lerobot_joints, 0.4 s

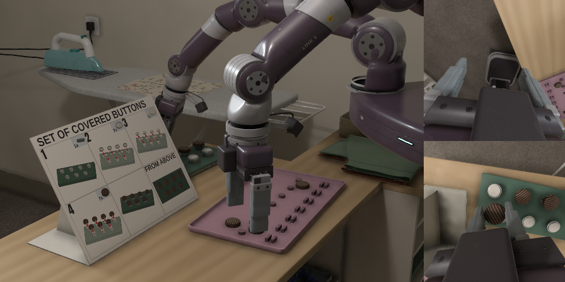R joints 48 68 11 56 7 30 -20, 463 -618 897, 22 -16 -96, -55 -83 1, 37. L joints 0 31 31 66 0 52 0, 535 190 1040, 0 0 -100, 0 -100 0, 94. Torso joints 798. Base. Camera 910 1104 1503, -31 -89 -33, -95 33 0
{"right_j1.pos": 48.1, "right_j2.pos": 67.6, "right_j3.pos": 11.1, "right_j4.pos": 56.0, "right_j5.pos": 6.6, "right_j6.pos": 29.9, "right_j7.pos": -20.1, "right_grip.pos": 40, "left_j1.pos": 0.3, "left_j2.pos": 30.7, "left_j3.pos": 31.3, "left_j4.pos": 65.6, "left_j5.pos": 0.0, "left_j6.pos": 52.3, "left_j7.pos": -0.4, "left_grip.pos": 100, "t1.pos": 798.4, "forward.pos": 0.0, "left.pos": 0.0, "turn_left.pos": 0.0}

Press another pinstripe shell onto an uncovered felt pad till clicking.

{"right_j1.pos": 47.9, "right_j2.pos": 82.2, "right_j3.pos": 3.5, "right_j4.pos": 40.0, "right_j5.pos": 6.6, "right_j6.pos": 38.4, "right_j7.pos": -18.4, "right_grip.pos": 29, "left_j1.pos": 0.4, "left_j2.pos": 30.7, "left_j3.pos": 31.4, "left_j4.pos": 65.7, "left_j5.pos": 0.0, "left_j6.pos": 52.3, "left_j7.pos": -0.4, "left_grip.pos": 100, "t1.pos": 798.4, "forward.pos": 0.0, "left.pos": 0.0, "turn_left.pos": 0.0}
